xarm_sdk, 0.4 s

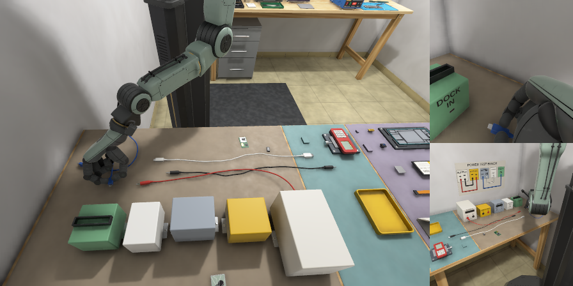R 42 -584 26, 34 -29 -89, -67 -75 -1, 0, tips 22 43 128, 25 70 131, 8 54 76, -14 52 67. Base. Camera 453 -673 564, -33 56 -76, 84 54 3
arm.set_servo_cartesian([42.5, -584.4, 25.6, -179.4, -26.6, -42.1])
arm.set_gripper_position(0)
arm.move_thumb(22.1, 43.0, 128.1)
arm.move_index(24.6, 69.9, 130.8)
arm.move_middle(8.1, 53.8, 76.0)
arm.move_ring(-13.5, 52.0, 66.8)
base.move(0.0, 0.0, 0.0)

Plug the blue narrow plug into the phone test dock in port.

arm.set_servo_cartesian([42.8, -585.5, 24.7, -179.9, -26.8, -42.3])
arm.move_thumb(23.0, 46.0, 127.1)
arm.move_index(24.7, 65.9, 128.8)
arm.move_middle(8.1, 53.8, 75.9)
arm.move_ring(-13.6, 52.0, 67.8)
base.move(0.1, 0.1, 0.0)
